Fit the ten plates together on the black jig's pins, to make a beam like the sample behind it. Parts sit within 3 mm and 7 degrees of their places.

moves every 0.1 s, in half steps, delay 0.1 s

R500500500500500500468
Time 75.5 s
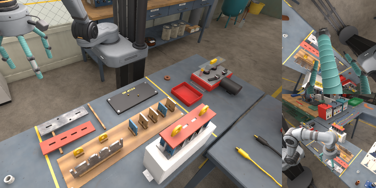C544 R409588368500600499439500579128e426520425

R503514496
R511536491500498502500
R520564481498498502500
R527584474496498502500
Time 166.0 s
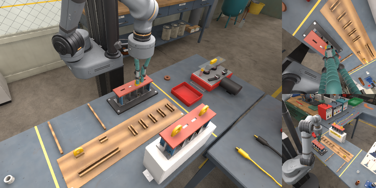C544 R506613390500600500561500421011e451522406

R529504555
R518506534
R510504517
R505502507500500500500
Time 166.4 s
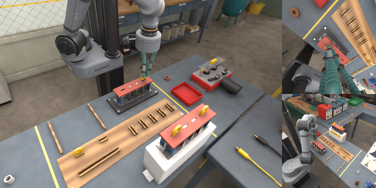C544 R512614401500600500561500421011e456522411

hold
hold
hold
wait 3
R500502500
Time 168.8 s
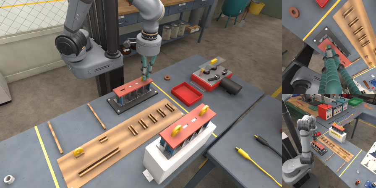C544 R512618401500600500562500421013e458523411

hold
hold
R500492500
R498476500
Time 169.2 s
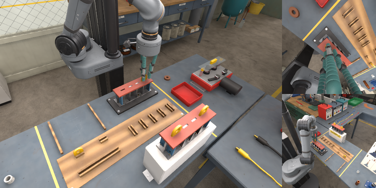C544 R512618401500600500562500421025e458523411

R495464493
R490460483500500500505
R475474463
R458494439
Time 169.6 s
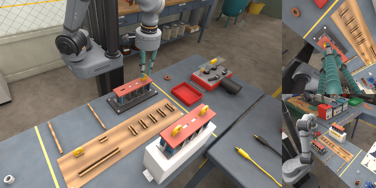C544 R509610397500600500562500421030e454521410

R444510420
R439518415
R439520413
R441520413
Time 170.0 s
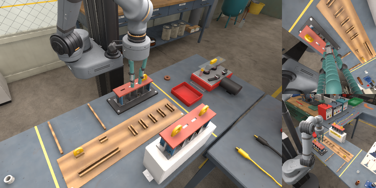C544 R497613379500600500562500421030e446521403

R440520411
R440520411
R440518411
R439518413
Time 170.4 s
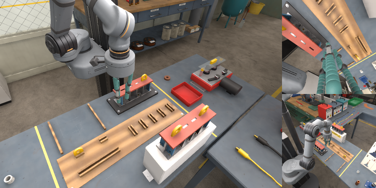C544 R485617362500600500562500421030e442523396

R439520413
R441520413
R440520411
R440520411
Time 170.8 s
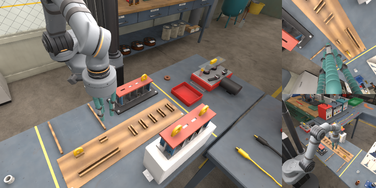C544 R472621342500600501562501421030e437527386

R440518411
R438518411498502498500
R446518420
R453518433
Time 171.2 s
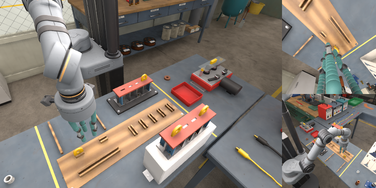C544 R457626321500600501561500421030e432536371

R470514453
R483510474
R493506489
hold
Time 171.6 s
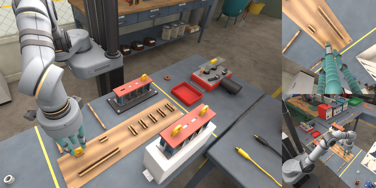C544 R452629314500600500561500421030e430539366

hold
hold
hold
R502512500500498500500
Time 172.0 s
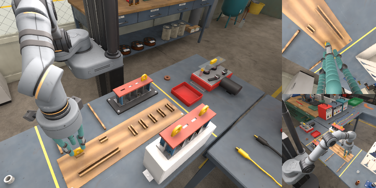C544 R452629314500600500561500421030e430539366

R502526500
R500532500
R498532500500498500500
R500524500
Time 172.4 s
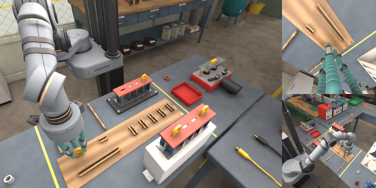C544 R452634313500600500562500421030e431541365

R502516500500500500500
hold
hold
hold
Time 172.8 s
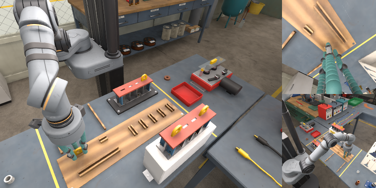C544 R452637314500600500562500422030e431542364

R500500500500500500470
hold
hold
hold
hold
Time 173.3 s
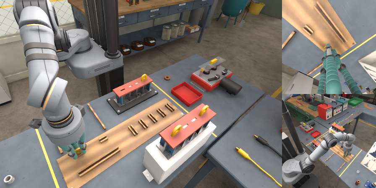C544 R452637313500600500562500422017e431542364

hold
R500500500
hold
hold
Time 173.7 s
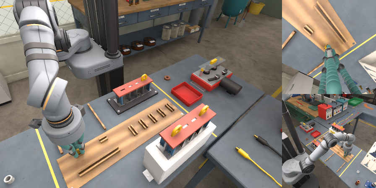C544 R452637314500600500562500422011e431542364

hold
R500484500
R500466502
R503452506
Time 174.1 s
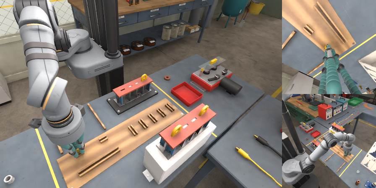C544 R452636313500600500562500422011e431542365

R508446515
R519454538
R532468562
R540476580
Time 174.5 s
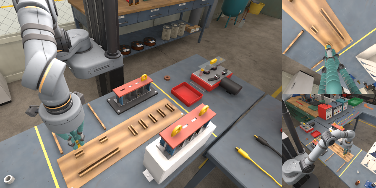C544 R454626318500600500562499422011e431536370

R545478589
R548478593
R548478593
R546478593
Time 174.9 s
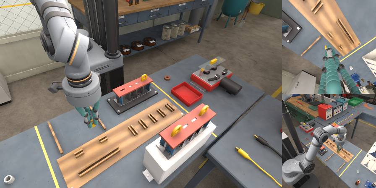C544 R464620336500600499562499422011e432527383

R548478593
R548478593
R548480591
R548484593502502502500
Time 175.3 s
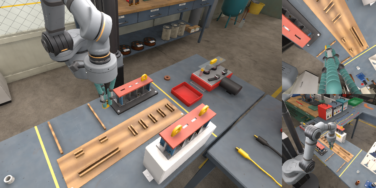C544 R474615357500600499562499422011e433522396

R548490591
R542498577
R532502561
R519504540
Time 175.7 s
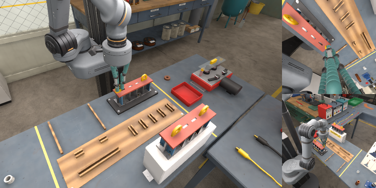C544 R485613378499600499561500421011e437519405

R511506521
R505504509
hold
hold
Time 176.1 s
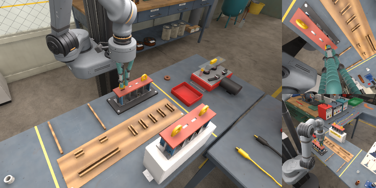C544 R487614382500600500561500421011e438519406

hold
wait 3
R500502500
R500506498
R500510498
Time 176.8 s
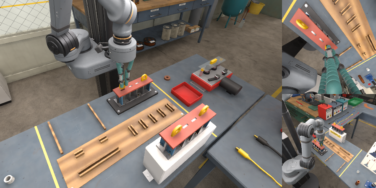C544 R487615382500600500561500421011e438519406

R500512498
R500512500
R500510500
R500510500
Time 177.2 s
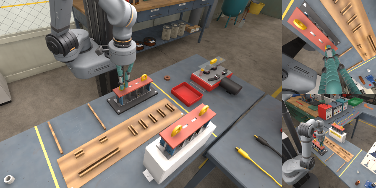C544 R487617382500600500561500421011e439520405

R500510502
R500508500
hold
hold
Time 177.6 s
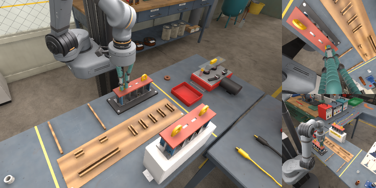C544 R487618382500600500561500421011e439520405

R502500500500500500500
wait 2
R500500500
hold
R500500500500500500514
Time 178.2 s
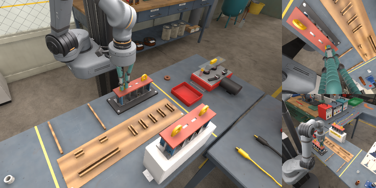C544 R487618382500600500561500421011e439520405

hold
hold
hold
hold
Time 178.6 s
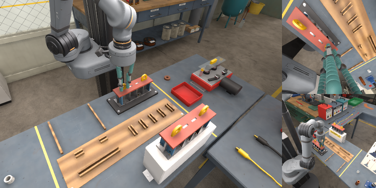C544 R487618382500600500561500421025e439520405

hold
R500492500
R500478500
R496458497500500500540
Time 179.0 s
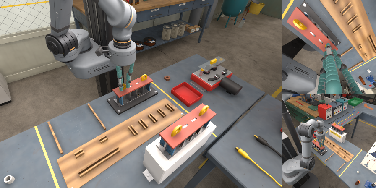C544 R487617382500600500561500421025e438520405

R487434490500500500540
R473418479500500500540
R460414469500500502540
R458426469500500502540
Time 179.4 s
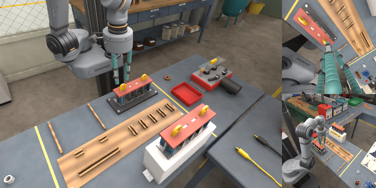C544 R482599378500600500562500421048e431518407

R469448478500500502540
R484472488500500502533
R495488493
hold
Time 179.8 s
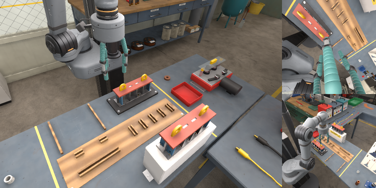C544 R478591374500600500562500421079e428517407

R500502500500500500500
hold
hold
hold
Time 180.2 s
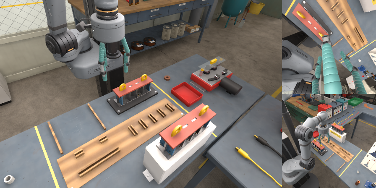C544 R478592374500600500562500421090e429517407

hold
hold
hold
hold
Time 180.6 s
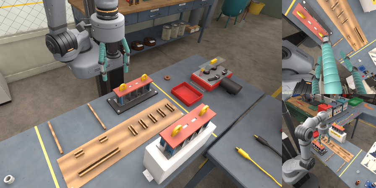C544 R478592374500600500562500421090e429517407

hold
hold
hold
hold
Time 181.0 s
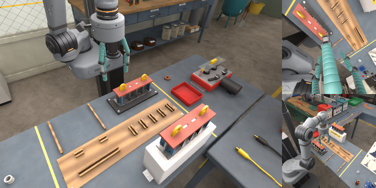C544 R478592374500600500562500421090e429517407

done
